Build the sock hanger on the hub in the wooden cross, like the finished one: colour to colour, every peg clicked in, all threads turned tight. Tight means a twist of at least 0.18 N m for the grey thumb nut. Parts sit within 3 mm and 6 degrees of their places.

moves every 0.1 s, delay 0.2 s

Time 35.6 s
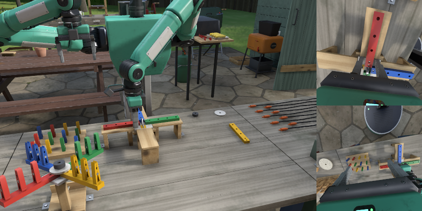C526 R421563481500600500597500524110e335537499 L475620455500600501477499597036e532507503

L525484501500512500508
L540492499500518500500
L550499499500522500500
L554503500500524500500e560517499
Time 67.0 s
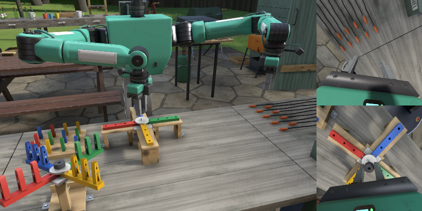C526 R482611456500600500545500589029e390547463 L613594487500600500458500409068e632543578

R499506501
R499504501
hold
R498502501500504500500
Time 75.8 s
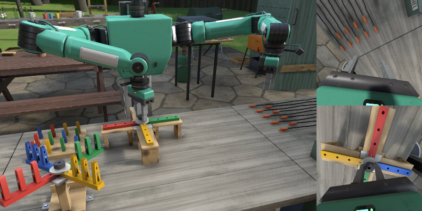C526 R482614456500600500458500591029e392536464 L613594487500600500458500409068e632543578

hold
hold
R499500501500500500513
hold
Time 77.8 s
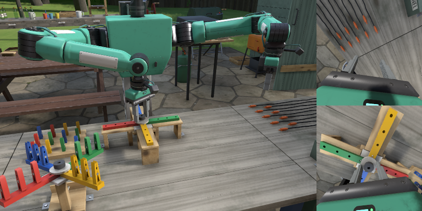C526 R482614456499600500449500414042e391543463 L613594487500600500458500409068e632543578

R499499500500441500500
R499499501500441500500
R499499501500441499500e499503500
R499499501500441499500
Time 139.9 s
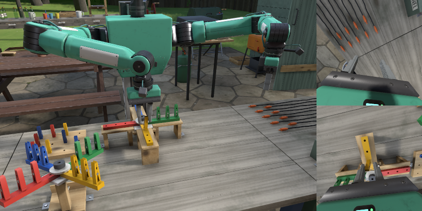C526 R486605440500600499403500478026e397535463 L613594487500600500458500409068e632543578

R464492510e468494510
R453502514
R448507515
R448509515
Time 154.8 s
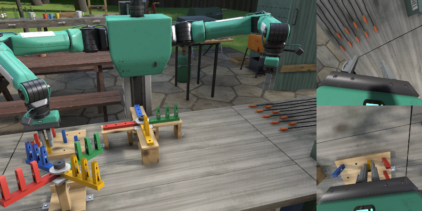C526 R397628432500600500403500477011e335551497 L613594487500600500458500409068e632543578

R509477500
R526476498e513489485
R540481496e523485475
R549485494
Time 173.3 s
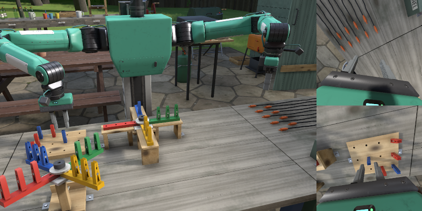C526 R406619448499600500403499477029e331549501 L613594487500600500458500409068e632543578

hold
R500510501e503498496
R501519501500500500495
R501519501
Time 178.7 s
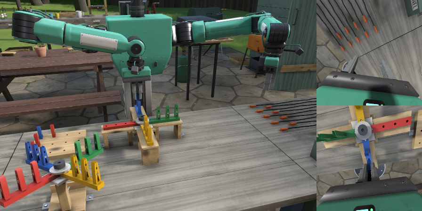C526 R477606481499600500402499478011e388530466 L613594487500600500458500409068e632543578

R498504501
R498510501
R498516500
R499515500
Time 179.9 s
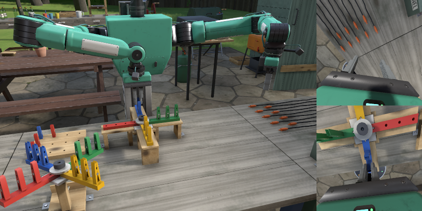C526 R477610481499600500402499478011e389532466 L613594487500600500458500409068e632543578

hold
hold
hold
R498499501
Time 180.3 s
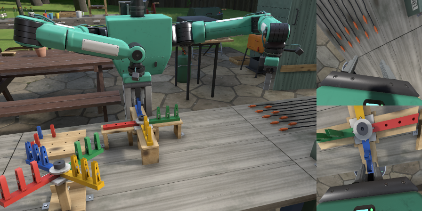C526 R477611481499600500402499478026e389533465 L613594487500600500458500409068e632543578

hold
hold
hold
R499485500
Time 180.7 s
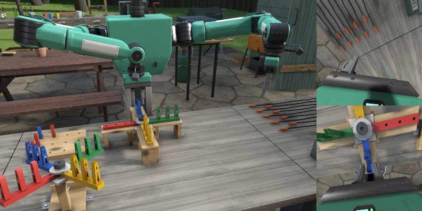C526 R477611481499600500402499478026e389533465 L613594487500600500458500409068e632543578

R497473500
R488473498e485486509
R477482496500500500503
R462493492
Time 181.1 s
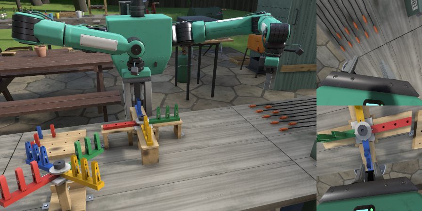C526 R475603480499600500402499478026e385528468 L613594487500600500458500409068e632543578

R450502489
R445506488
R445508489e449514527
R447509489e452514530
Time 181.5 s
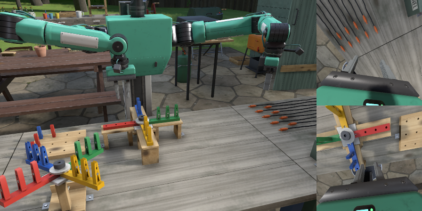C526 R456602475500600500402500478029e364532476 L613594487500600500458500409068e632543578

R447508489e454516533
R446508488e458518535
R446508488500499501500e461518536
R446508488e465520537
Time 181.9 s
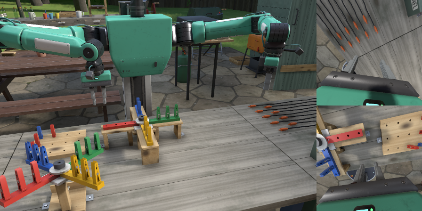C526 R433606470500600500402500478029e343539490 L613594487500600500458500409068e632543578

R447508489e468519538
R447509489e472517538
R447508489
R446508488
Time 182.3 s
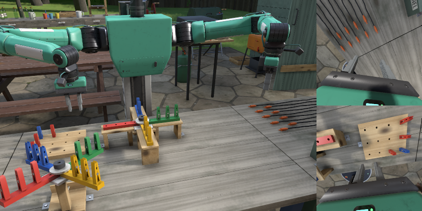C526 R409610464499600501403500477029e328547507 L613594487500600500458500409068e632543578

R447508488
R451508489
R456509491
R470512494
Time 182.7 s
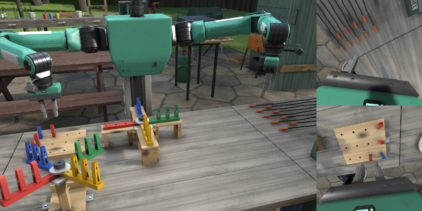C526 R387614458500600501403500477029e320554522 L613594487500600500458500409068e632543578

R485513497
R495508499
hold
R500500501
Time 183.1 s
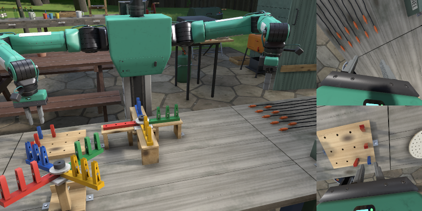C526 R378619455499600501403499477029e318556526 L613594487500600500458500409068e632543578

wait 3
R501499501
R502499502
hold
hold
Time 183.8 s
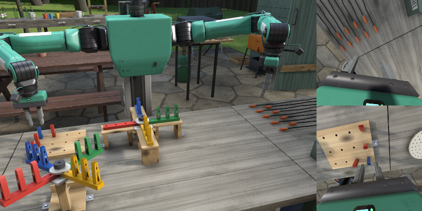C526 R378619456499600501403499477029e318556526 L613594487500600500458500409068e632543578

hold
R501509501
R501518501499500500495
R500520501
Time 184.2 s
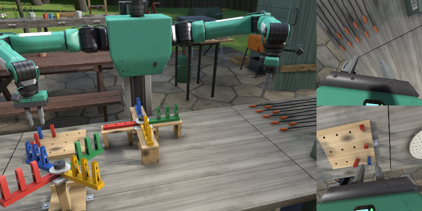C526 R379621456499600501403499477029e318556525 L613594487500600500458500409068e632543578

R500516501
R500509501
R500504501
R500502501
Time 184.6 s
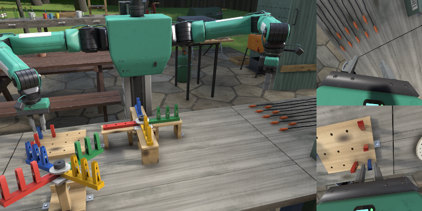C526 R379628456499600500403499477024e319557525 L613594487500600500458500409068e632543578

hold
hold
R500499501500500500476
hold
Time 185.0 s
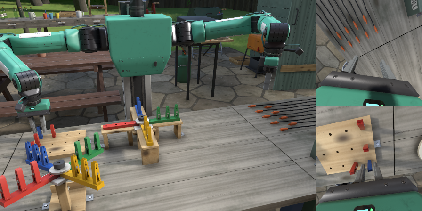C526 R379629456499600500403499477024e319557524 L613594487500600500458500409068e632543578

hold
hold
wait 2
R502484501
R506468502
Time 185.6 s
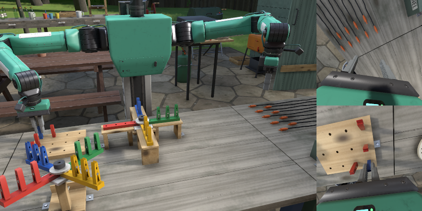C526 R379629456499600500403499477011e319557524 L613594487500600500458500409068e632543578

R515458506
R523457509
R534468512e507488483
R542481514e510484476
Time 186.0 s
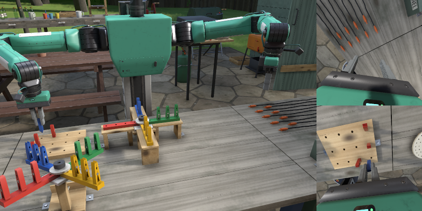C526 R383615457499600499403499477012e319555524 L613594487500600500458500409068e632543578

R547489516e513484471
R550492518e517483467
R552493518e520481464
R552494518e525482461
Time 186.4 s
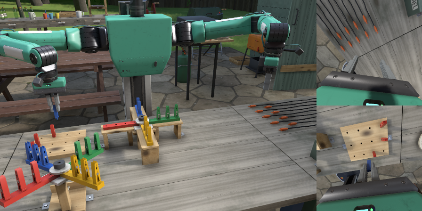C526 R402607464498600500403498477011e325548512 L613594487500600500458500409068e632543578

R551494518e528481461
R551494518501500499500e533480460
R551493517e538481460
R551493517500501499500e543482461
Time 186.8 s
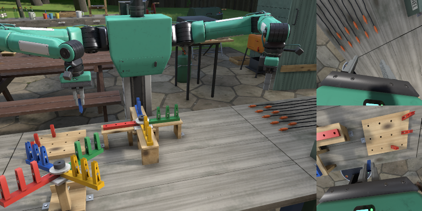C526 R427604473498600500403498477011e338540495 L613594487500600500458500409068e632543578

R552494518e546481463
R551494518e551483465
R551493518e552483469
R550494518
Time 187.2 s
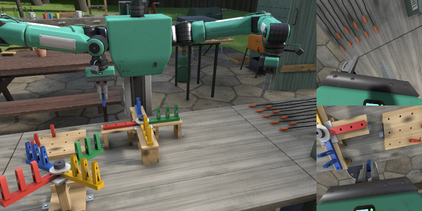C526 R447602480499600500402499478011e359531479 L613594487500600500458500409068e632543578

R548494517
R543496515
R530502511
R516507507
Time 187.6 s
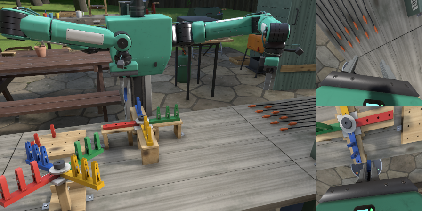C526 R468600488499600500402499478011e383526469 L613594487500600500458500409068e632543578

R505505503
R500502501
hold
hold
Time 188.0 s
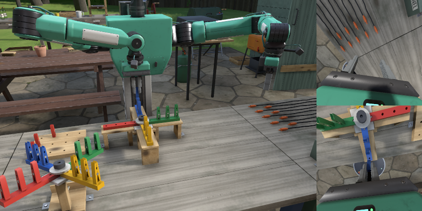C526 R475602490499600500402499478011e388526468 L613594487500600500458500409068e632543578

hold
R499499501
R498499501
R497499501
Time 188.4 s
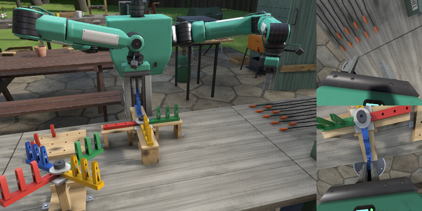C526 R475602490499600500402499478011e388526468 L613594487500600500458500409068e632543578

hold
hold
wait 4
R499508501e503502498
R499516501500501500500e504507496
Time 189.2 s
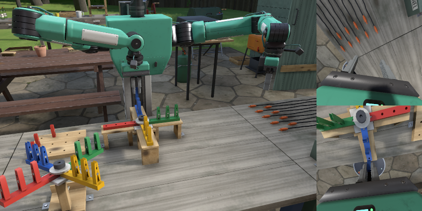C526 R475602490499600500402499478011e388526468 L613594487500600500458500409068e632543578

R499515501e504506497
R499509501e502505498
R499504501
R499503501
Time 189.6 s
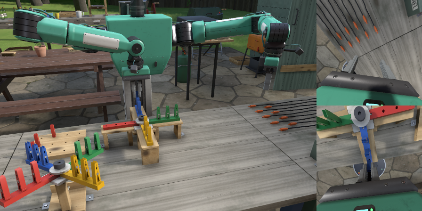C526 R475607490499600500402499479011e389528467 L613594487500600500458500409068e632543578

R499509501
R499515501
R499514501
R499510501
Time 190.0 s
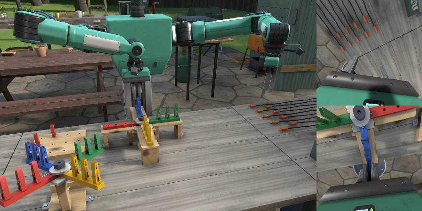C526 R475609490499600499402499479011e390530466 L613594487500600500458500409068e632543578

R499506501
R499503501
R499502501
hold
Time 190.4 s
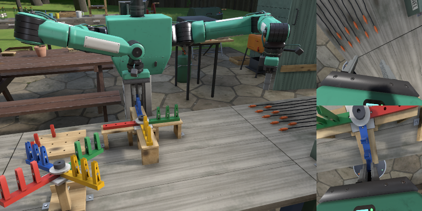C526 R475610490499600499402499479011e390530466 L613594487500600500458500409068e632543578

hold
hold
R499502501500500500515
hold
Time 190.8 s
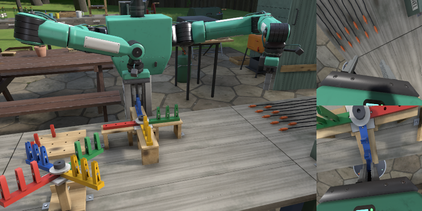C526 R475610490499600499402499479011e390530466 L613594487500600500458500409068e632543578

hold
hold
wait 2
R498485500
R497472499
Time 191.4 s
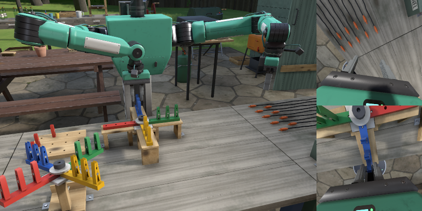C526 R475611490499600500402499479026e390530466 L613594487500600500458500409068e632543578

R488473497
R477482493500500500503
R463494488e458503515
R452503484e447510520
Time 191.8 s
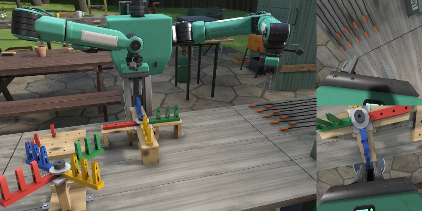C526 R470601488499600499402499479026e382526469 L613594487500600500458500409068e632543578

R447507483e444515525
R447509484500499500500e447518528
R448510483e450519531
R448510483e453520534
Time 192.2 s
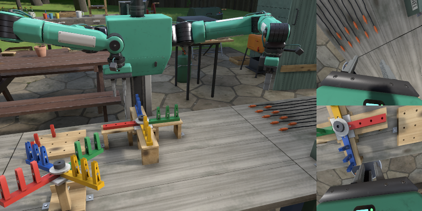C526 R449603480500600500402500478029e358532480 L613594487500600500458500409068e632543578

R448510483e457520536
R448509483e461520537
R448509482499499501500e466518537
R448510482
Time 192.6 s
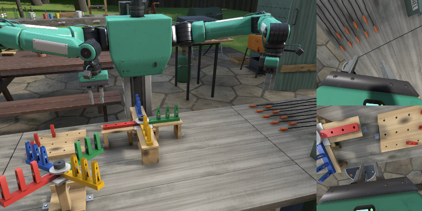C526 R429607473500600500402500478029e337541495 L613594487500600500458500409068e632543578

R448510483
R449510483
R451510483
R457510485
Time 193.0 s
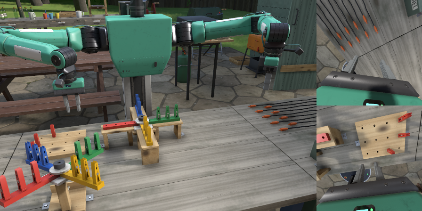C526 R404613464500600500403500477029e325550512 L613594487500600500458500409068e632543578

R470512491
R485513496
R495509499
hold
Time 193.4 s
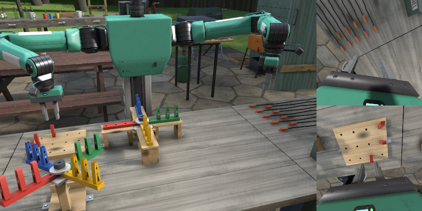C526 R391618459500600500403500477029e321554519 L612594487500600500458500409068e632543578

hold
hold
R500499500500499500500
R500501500
R500509501
